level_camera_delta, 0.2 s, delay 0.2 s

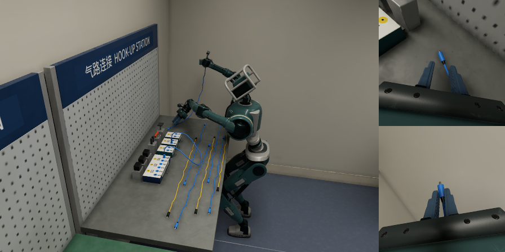R 165 640 2625, 4 18 98, 100 -2 -4, 12. L -95 1040 2164, -65 71 -27, -36 2 93, 32. Base. Camera 1101, 1 44 90, 100 -3 0

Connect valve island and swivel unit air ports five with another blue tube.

R500500500500500500488 L490507495500500500500 B500500500
